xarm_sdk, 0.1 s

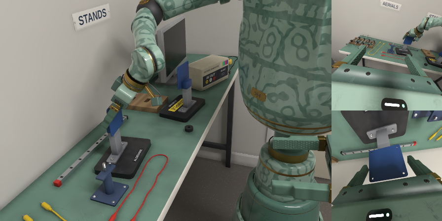R 515 -194 165, 47 -36 -80, 61 79 0, 110. L 343 292 257, 74 -67 -12, -67 -74 -2, 110. Base. Camera 645 570 567, -32 -82 -47, -92 39 -7
right.set_servo_cartesian([514.7, -193.9, 165.2, -179.8, 36.5, 142.6])
right.set_gripper_position(847)
left.set_servo_cartesian([343.4, 292.2, 256.5, -171.1, -82.9, -51.0])
left.set_gripper_position(850)
base.move(0.0, 0.0, 0.0)

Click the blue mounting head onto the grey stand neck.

right.set_servo_cartesian([513.1, -191.9, 168.6, -179.8, 36.4, 142.7])
right.set_gripper_position(850)
